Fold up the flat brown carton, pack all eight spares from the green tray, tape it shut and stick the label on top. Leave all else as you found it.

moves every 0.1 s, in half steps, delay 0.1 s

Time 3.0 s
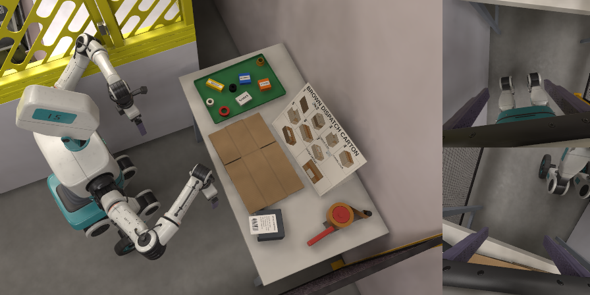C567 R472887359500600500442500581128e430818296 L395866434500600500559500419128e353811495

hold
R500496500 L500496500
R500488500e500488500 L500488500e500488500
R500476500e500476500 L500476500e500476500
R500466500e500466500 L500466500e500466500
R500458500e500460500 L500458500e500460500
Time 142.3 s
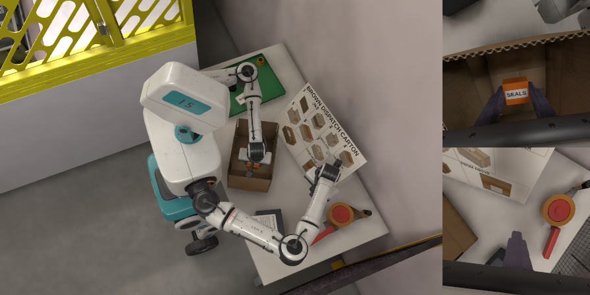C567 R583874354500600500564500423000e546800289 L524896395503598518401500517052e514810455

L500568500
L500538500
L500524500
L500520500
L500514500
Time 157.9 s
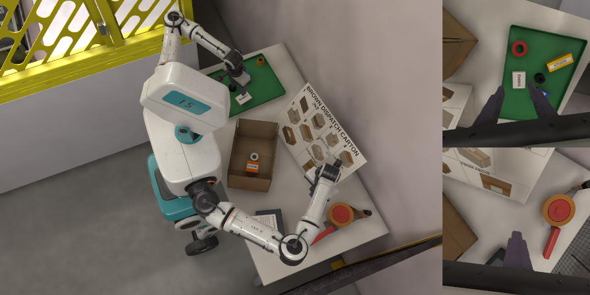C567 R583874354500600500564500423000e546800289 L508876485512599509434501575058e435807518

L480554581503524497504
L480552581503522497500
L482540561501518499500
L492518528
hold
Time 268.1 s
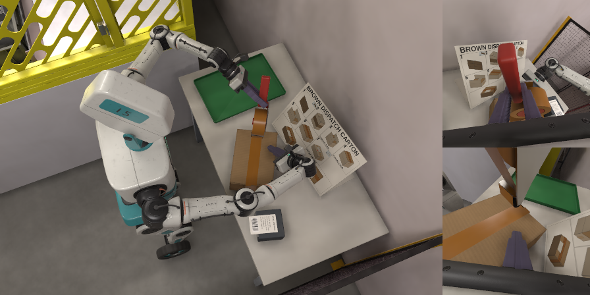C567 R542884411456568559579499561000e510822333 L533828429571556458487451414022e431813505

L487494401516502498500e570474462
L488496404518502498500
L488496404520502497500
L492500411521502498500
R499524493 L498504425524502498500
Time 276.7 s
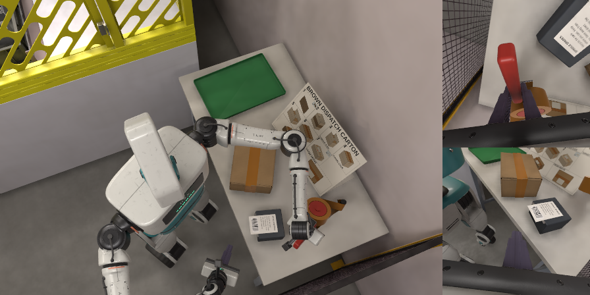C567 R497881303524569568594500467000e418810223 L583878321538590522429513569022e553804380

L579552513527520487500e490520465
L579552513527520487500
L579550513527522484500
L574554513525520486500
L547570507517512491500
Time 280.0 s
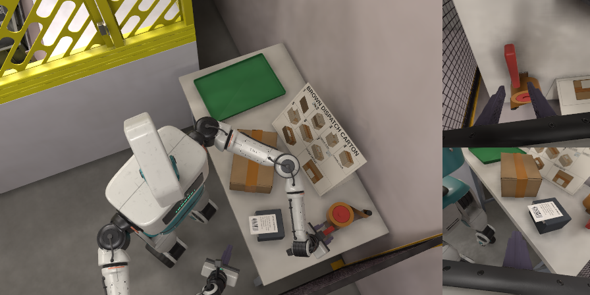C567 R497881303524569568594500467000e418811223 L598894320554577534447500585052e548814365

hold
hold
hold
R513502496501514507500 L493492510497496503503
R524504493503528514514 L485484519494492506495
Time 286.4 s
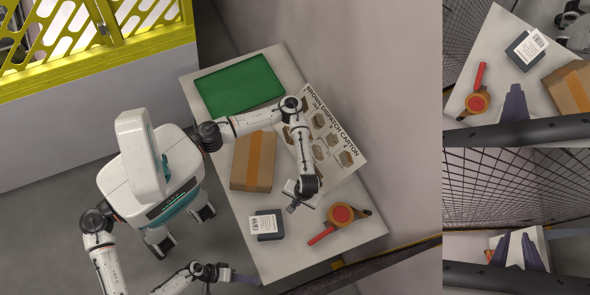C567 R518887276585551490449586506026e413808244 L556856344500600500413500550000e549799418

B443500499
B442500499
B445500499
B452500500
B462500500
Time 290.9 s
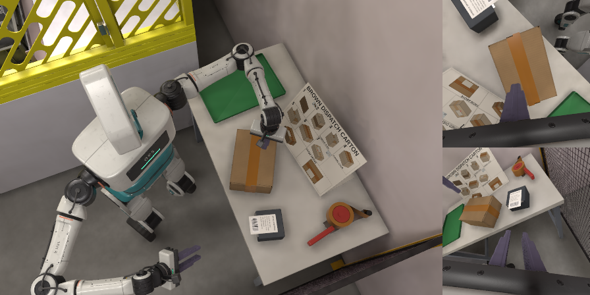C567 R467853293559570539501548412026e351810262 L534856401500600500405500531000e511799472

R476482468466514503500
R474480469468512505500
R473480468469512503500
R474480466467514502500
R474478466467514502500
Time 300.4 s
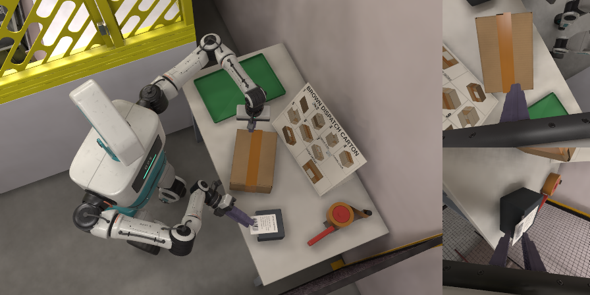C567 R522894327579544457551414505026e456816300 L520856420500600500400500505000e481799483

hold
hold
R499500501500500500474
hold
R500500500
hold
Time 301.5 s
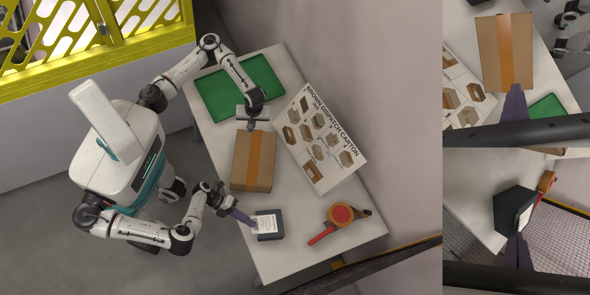C567 R523891326580541456548412505000e456815299 L520856420500600500400500505000e481799483

R472458498
R470422499
R476408499
R476412499
R483444497
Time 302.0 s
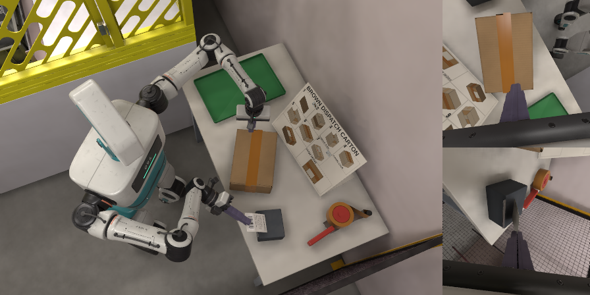C567 R516873326579545457551414505000e455801292 L520856420500600500400500505000e481799483

R494480497
hold
hold
hold
hold
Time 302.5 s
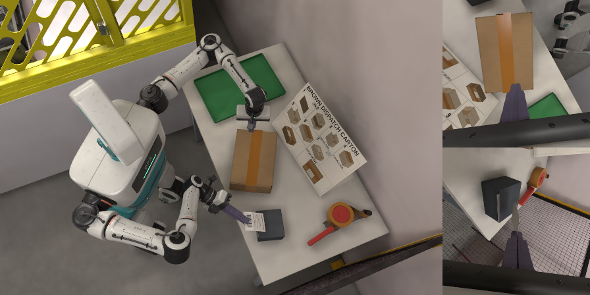C567 R515870325579544457551414505000e455799292 L520856420500600500400500505000e481799483

R500502500
hold
hold
hold
R502486535500486500500
R504470571500470500500
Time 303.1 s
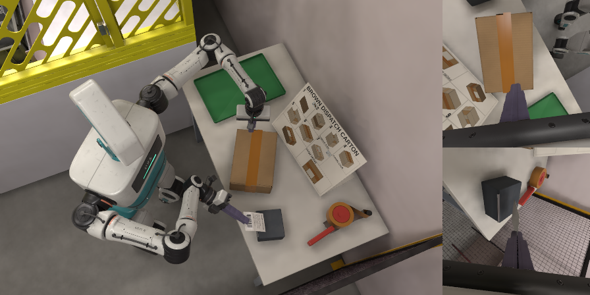C567 R515870326579544458551414506000e455798292 L520856420500600500400500505000e481799483

R504464582500466500500
R504466582500466500500
R502468583500464500500
R501470585501464501500
R501474585501466501500e497472511
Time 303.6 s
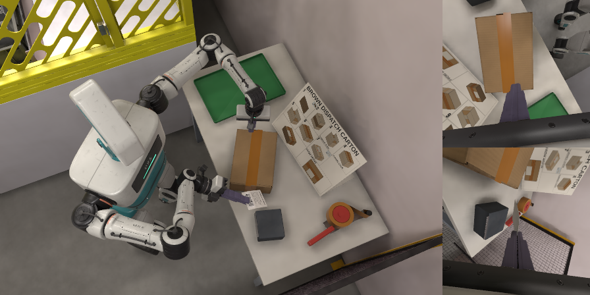C567 R516861349588545486547414522000e454791295 L520856420500600500400500505000e481799483

R501478585500466500500
R500480586500464500500
R498484585500464500500
R500490581500464500500
R500492578501464499500e500494506
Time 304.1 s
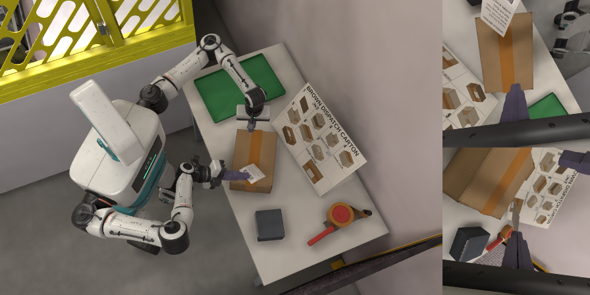C567 R515855373588545516537415536000e454786298 L520856420500600500400500505000e481799483

R498496568503466500500e499494499
R495502559501466501500e498508484
R493506547500466500500e499574449
R495510537500468500500e493644421
R499516521500468500500e481638431
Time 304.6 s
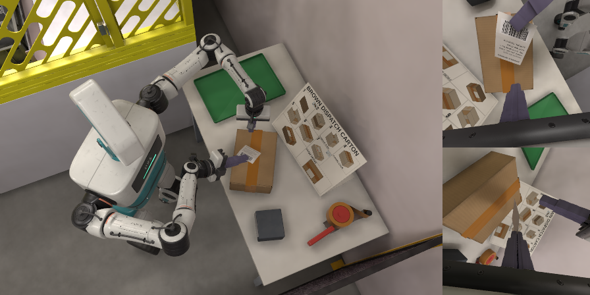C567 R514856390578545543524415546000e454801289 L520856420500600500400500505000e481799483

R499520513501466499500e477574449
R495522514501466499500e483526466
R495524514500466500500e488510478
R496516510500476500500e494504489
R497506503e497502494
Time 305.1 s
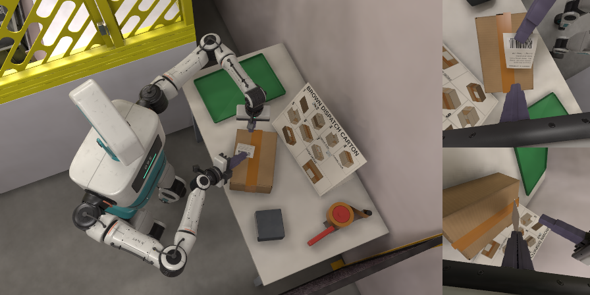C567 R513861394562545565508415551000e450811281 L520856420500600500400500505000e481799483

R500500500500498500500
R500500500
hold
R499512501e499518501 L499504496500490500500
R499528504e493546499 L497508489500476500500
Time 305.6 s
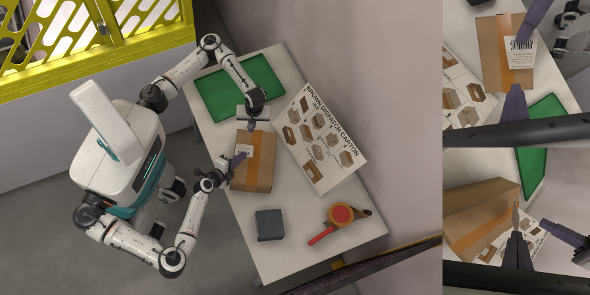C567 R513862395560545566507415551000e450813281 L520856420500600500400500504000e481799483

R500538503e490560502 L497510486500468500500
R500540503500502500500e487560502 L498510484500466500500
R499540499e483562500 L497510486500464500500
R499544493e479558496 L497510486500464500500
R498542487e474554492 L497510486500466500500
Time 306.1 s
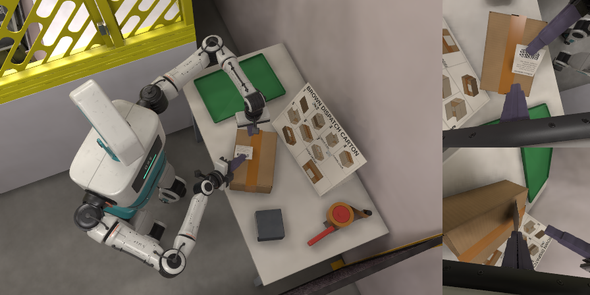C567 R513872395560545566508415551000e446829281 L520859416500600500404500472000e483800481

R496540484e472552492 L497510486499466501500
R498536484e473546493 L497510486499466501500
R498532487500500500514e476540496 L498510487500466500500
R499520493500500500509e484526499 L498512487500466500500
L497512486500466500500
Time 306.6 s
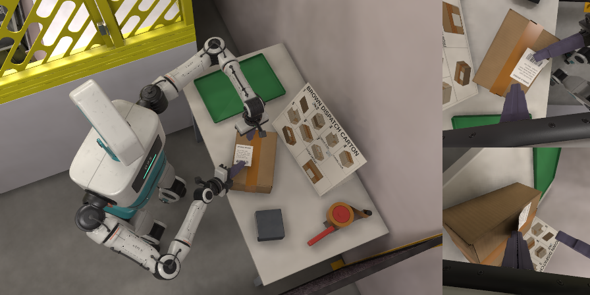C567 R512882391560545566508415551000e439841280 L519862412500600500418500442000e485800479

L497510486500466500500
L497510486500466500500
L497510486500466500500
R500500497 L497510486500466500500
R498500490 L498510484500466500500
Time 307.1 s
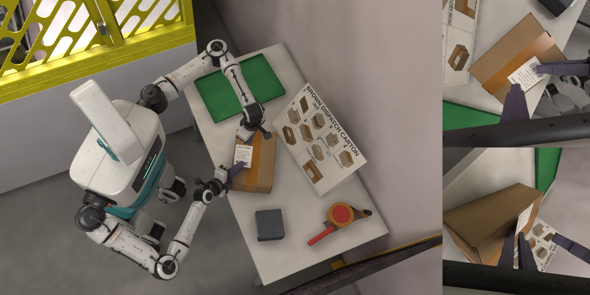C567 R512882391561545566507414551008e439840280 L518865408500600500442500419000e487801476

R497498477e484506482 L498510484500466500500
R495494470e477512478 L497510486500466500500
R494492469e476510476 L497510486499466499500
R494486460e473504468 L497510486499466499500
R492480448e468494458 L497510486500468500500
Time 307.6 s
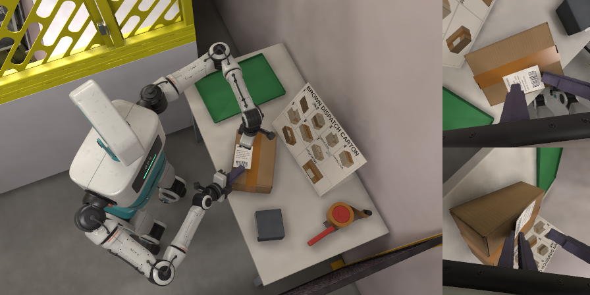C567 R511881384560545566508415551008e433842273 L517868404500600500472500404000e489801474

R494484458 L497506489500478500500
R497492483 L499502496500490500500
hold
hold
R520516503501498501492 L500530494
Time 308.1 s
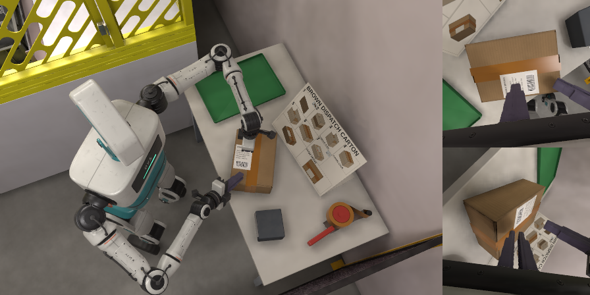C567 R510878377560545566507415551008e431841269 L517869403500600500486500401000e490801473

R535530504 L501560490
R527532504500498500500 L504572490500498500500
R507528501 L501566490e507516490
R499522499 L499544493
L501522499
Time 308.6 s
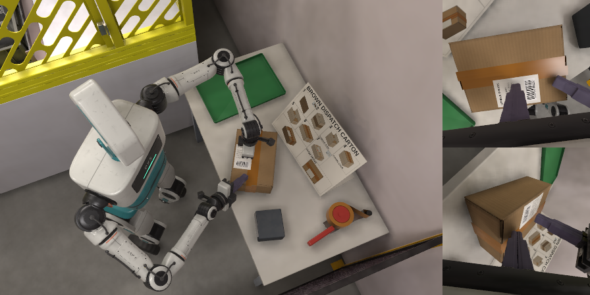C567 R515884378560544567506414550000e433841272 L517884400500600500486500401000e492806470

L501516501
L501514501500500500540
L500510500500500500540
L501512501500500500540
L501512501500500500540
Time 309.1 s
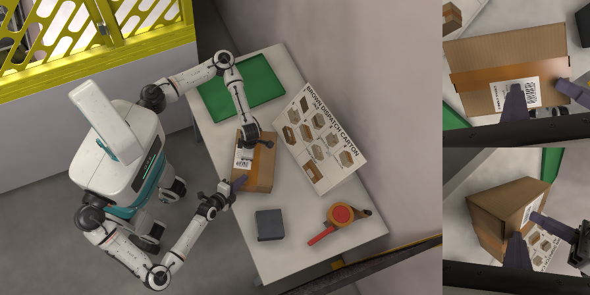C567 R515884378560544567506414550000e433841272 L517886400500600500486500401000e492807470

L501512501500500500540
R499512501 L498512490497500500540
L497512486497500500540
L496512487499500501529
L497512489
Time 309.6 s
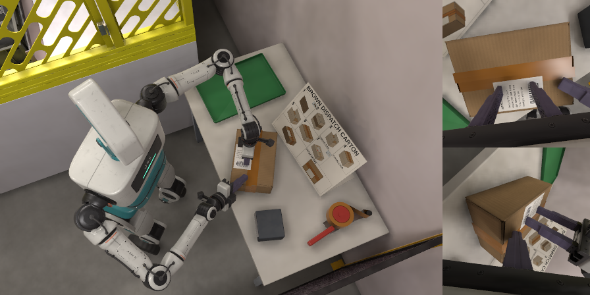C567 R515884378560544567506414551000e433841272 L517886402500600500487500401081e491807470

hold
L499508496
L497498497
L494486500500500500460
L492482503500500500460
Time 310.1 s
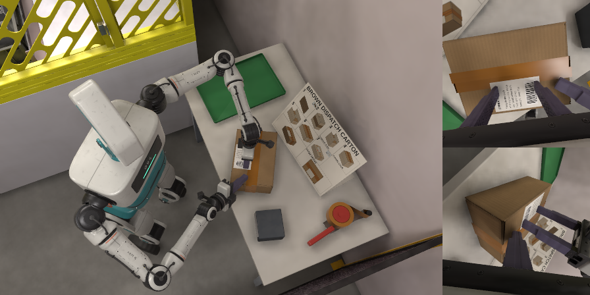C567 R515884378560544567506414550000e433841271 L517886400500600500486500401082e491807470

L486488503500500500460
L480498503
L477504503500500500460
L477506503500500500460
L477506503500500500460
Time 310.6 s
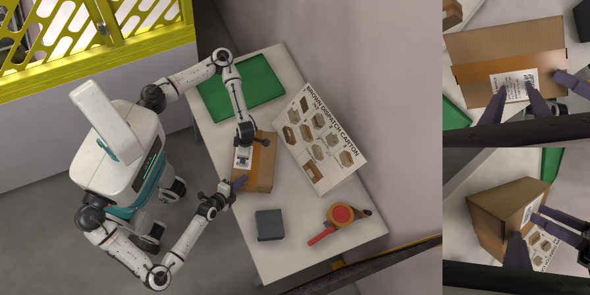C567 R515884378560544567506414550000e433841272 L512884401500600500487500401042e490807472

L486510503500500500461
L496514501
L500514500
L501514499500500503540
L503512500499500501540
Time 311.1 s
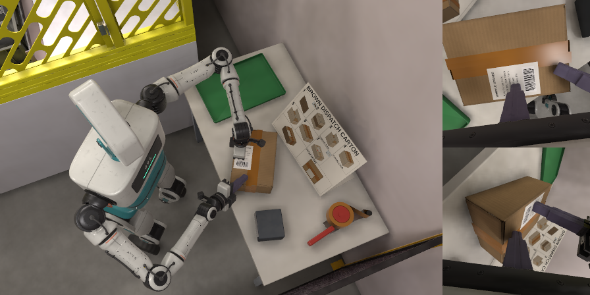C567 R515884378560544567506414550000e433841272 L509886401500600500487500401000e489807473

L503512500500500500540
L501512504503500500540
L502512513503500500540
L502512513500500500540
hold
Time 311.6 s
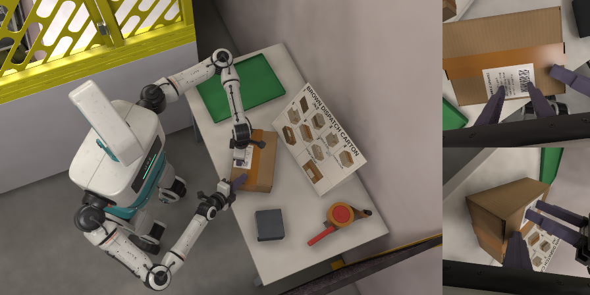C567 R515884379560543568506413550000e433841272 L509886400501600499486500401073e490808472

L502512513501500501500
hold
hold
hold
R500476492496502501514 L501476507
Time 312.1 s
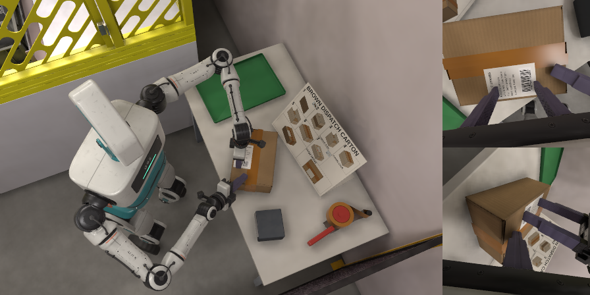C567 R515884379559543568506413550000e433841272 L509886400500600500486500401081e490808472

R497442489496502501540 L499440510500500500515e494474511
R487418485500500500540e506472489 L489420506e490466513
R476422476500500500540e497446463 L477420506500500500530
R474426472500500500540e495434459 L475422509
R474426472500500500540 L473424513501500501516
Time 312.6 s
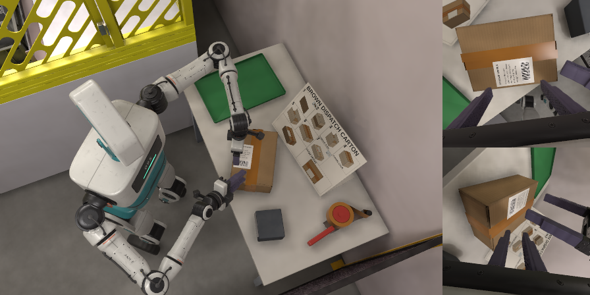C567 R511865373560545566507414551046e433829263 L505867403501600500486500401112e487800476

R473426473500498500540 L470426513
R476432473500498500540 L473430510
R487458485500500500540 L485458507
R496488496500500500521 L494488503
hold
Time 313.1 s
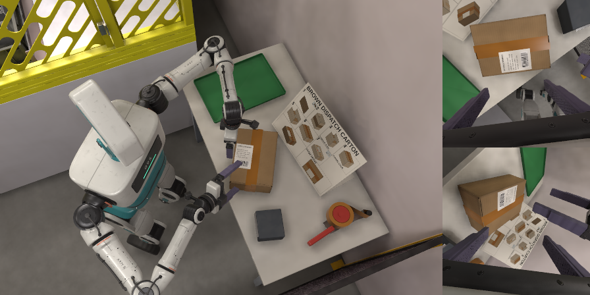C567 R506851368560545567507414551128e429819257 L500852405500600500486500401128e485796478

hold
R500500500
hold
L501502499
hold
hold
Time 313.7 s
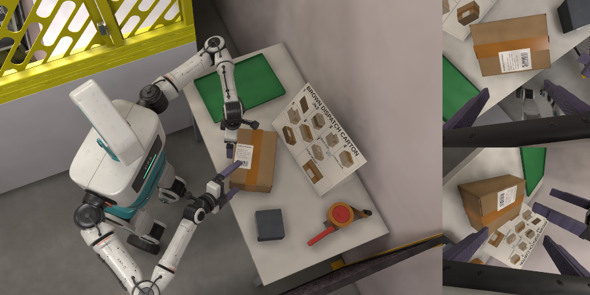C567 R506851368560545567507414551128e429819257 L500853405500600500486500401128e485796478

hold
hold
hold
hold
hold
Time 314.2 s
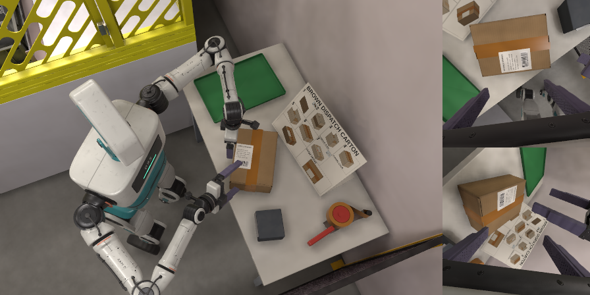C567 R506851368560545567507414551128e429819257 L500853405500600500486500401128e485796478

hold
hold
hold
hold
hold
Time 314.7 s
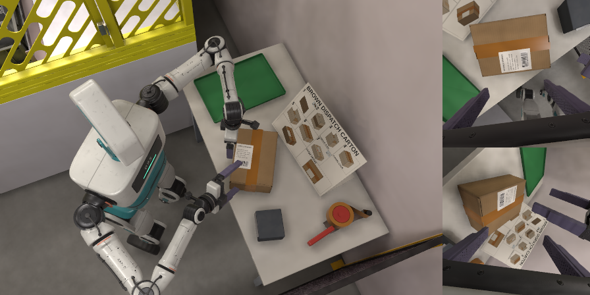C567 R506851368560545567507414551128e429819257 L500853405500600500486500401128e485796478

done
